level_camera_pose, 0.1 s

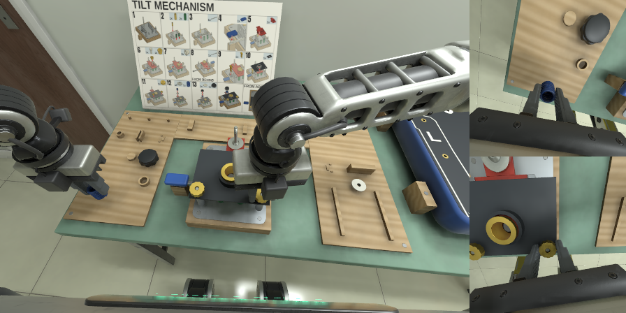R 53 368 169, 0 100 0, 100 0 9, 29. L -295 395 195, 0 100 0, 100 0 0, 25. Base. Head 2 55. Camera 468, 0 82 57, 100 0 0
R513592292500600500600500509029 L426599299500600500600500500025 B500500500 E500500

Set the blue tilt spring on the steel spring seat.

R514592292500600500592500460001 L426599299501600500600499500000 E501500
